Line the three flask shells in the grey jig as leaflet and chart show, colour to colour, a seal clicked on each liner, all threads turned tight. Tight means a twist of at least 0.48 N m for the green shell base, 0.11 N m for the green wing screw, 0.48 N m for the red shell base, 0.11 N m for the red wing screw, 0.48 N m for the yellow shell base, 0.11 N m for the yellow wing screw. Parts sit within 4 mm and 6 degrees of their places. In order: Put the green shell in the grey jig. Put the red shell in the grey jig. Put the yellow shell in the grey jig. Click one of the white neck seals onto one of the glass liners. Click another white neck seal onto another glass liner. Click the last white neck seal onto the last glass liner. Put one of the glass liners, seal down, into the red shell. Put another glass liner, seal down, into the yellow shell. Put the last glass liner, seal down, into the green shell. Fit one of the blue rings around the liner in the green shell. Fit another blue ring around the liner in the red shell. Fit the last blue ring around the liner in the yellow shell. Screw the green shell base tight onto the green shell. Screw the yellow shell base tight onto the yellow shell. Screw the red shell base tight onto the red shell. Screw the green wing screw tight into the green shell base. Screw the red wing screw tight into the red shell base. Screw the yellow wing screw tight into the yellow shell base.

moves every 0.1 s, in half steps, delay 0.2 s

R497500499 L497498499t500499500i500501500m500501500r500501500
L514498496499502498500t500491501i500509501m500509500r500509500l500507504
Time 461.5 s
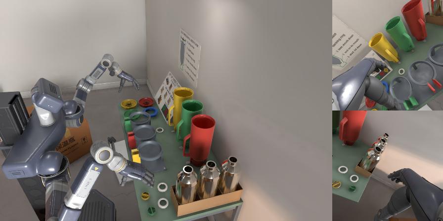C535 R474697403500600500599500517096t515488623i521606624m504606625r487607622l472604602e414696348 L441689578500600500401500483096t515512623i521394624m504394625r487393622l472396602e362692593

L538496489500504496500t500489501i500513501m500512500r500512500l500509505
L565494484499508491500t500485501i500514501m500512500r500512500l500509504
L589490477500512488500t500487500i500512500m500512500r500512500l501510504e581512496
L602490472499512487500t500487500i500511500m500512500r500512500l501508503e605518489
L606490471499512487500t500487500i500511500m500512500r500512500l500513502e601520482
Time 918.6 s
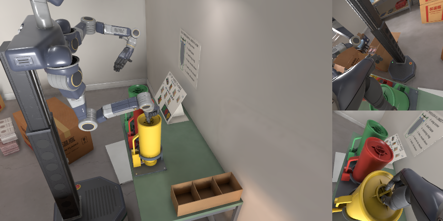C535 R479699513501600503530497595005t515533625i515562625m506544574r490540566l479539560e406673476 L428665617494600505550499586096t515536606i521370607m504369608r487369605l469375584e376599625

R504500491500586500500t501499500
R503500493499586498500t501500500
R503500493499590498500t501507498i500494498m500500499r500500499l500500499e488500500
R503500493499592498500t503515496i501487496m500500497r500500497l501500497
R501502495500594500500t504520494i502484494e464480596
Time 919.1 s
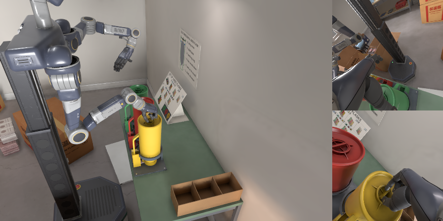C535 R480699513503600502589496545007t513531624i516561625m506544574r490540566l479539560e397677457 L429665617494600505551499586096t515536606i521370607m504369608r487369605l469375584e376599625

R501502495498596501500t505518495i502486495m500500497r500500497
R501500497498594501500t507515496i501489496m500500497r500500497l501500497
R501500497497584499500t508511498i500492498m500500497
R502498496497566499500t510508499i499495499m500500497r500500497
R502498496500544500500t512505500i499497499m500500497r500500497l500500498
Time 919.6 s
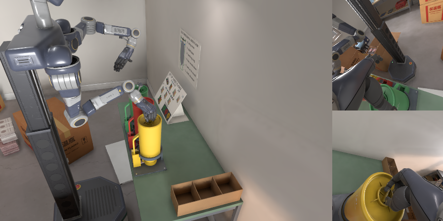C535 R481699513503600499592496462002t504534623i517558624m507544570r490540562l479539556e390671480 L429665617494600505551499586096t515536606i521370607m504369608r487369605l469375584e376598625

R501498495500522500500t513504501i499500500m500500497l500501498
Rt513503501i498502500r499501499l500501499
Rt513502501i498503500m500500501r499502501l500501501
Ri498504501m500500502r500501502l500500502
R498498497500490500500t513501501m500500503r500500503l500500502
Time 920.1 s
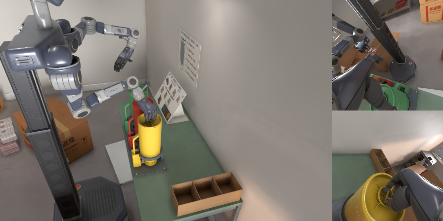C535 R481699513503600498579496439002t502533623i518556624m507544566r490540559l479540553e391665491 L429665617494600505551499586096t515536606i521370607m504369608r487369605l469375584e376598625

R496498498500462500500i498504501m500500503l500499502
R496500498500434500500m500500503r500500502l500499502e491534433
R495500499500416500500m500500503r500500502
R493500500500406500500i499503501l501500502
R493500500500402500500
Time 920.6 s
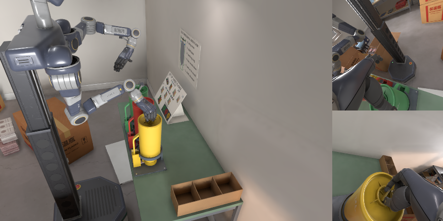C535 R481699513504600499595496470004t509532624i516558625m507544570r490541562l478539556e390670482 L429665617494600505551499586096t515536606i521370607m504369608r487369605l469375584e376599625

R494500501500406500500t502502500i500500501m500500501r500500501
R495500503503416501500t500500501i500501500
R494496501503438501500
R496486500502468499500t499498500i500501499m500500501r500500501l500500501
R497472499t498497500i499502500m500500502r500500502
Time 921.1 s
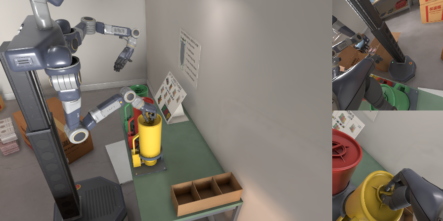C535 R480699514503600502588497548003t517534624i516561626m507544572r490541564l479539558e396677458 L429665617494600505551499586096t515536606i521370607m504369608r487369605l469375584e376599625

R497452499i500503500l500500501
R497452499e493490558
R498474497t500499500i500501500e494492536
hold
hold
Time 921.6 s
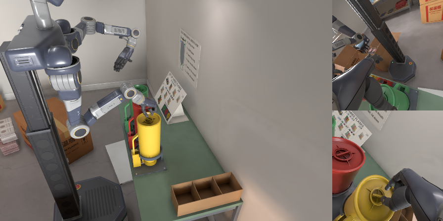C535 R479690514503600502583496556008t515531624i516563625m507544574r490541566l479539559e396676466 L429665617494600505551499586096t515536606i521370607m504369608r487369605l469375584e376599625

R499500498
hold
hold
hold
R495518499500534500500t500501500
R493536500500564500500t501507498i501494498m500500499r500500499
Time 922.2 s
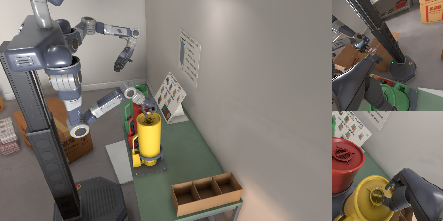C535 R479690514503600502583496556008t515530624i515563625m507544574r490541566l479539559e395676467 L429665617494600505551499586096t515536606i521370607m504369608r487369605l469375584e376599625

R495536499501548497500t500501500i500499500m499500500r500499500
R496528498t501507498i501494498m500500499r500500499
R498520497t501513496i502489496m500500497r500500497l500500497e510504478
R500514496t502520493i503482493e510502482
R498506489t501513495i502489496m500500497r500500497l501500497e512502481
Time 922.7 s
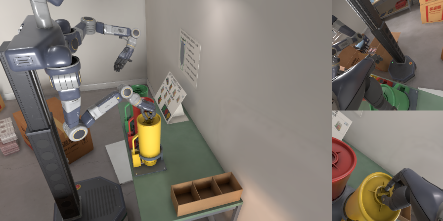C535 R478697514504600501596495527003t515534624i516560624m506544574r490540566l479539559e394676460 L429665617494600505551499586096t515536606i521370607m504369608r487369605l469375584e376599625

R495504484m500500497r500500497l501501498e512502477
R498504480t502509497i501492497m500500497l501501498e512502474
R496504481t501506498i500494498m500500497r500500497l500500498e510502478
Rt501503499i500496499m500500497r500500497l500500498e506500487
Rt501501500i500498500m500500497l500500498
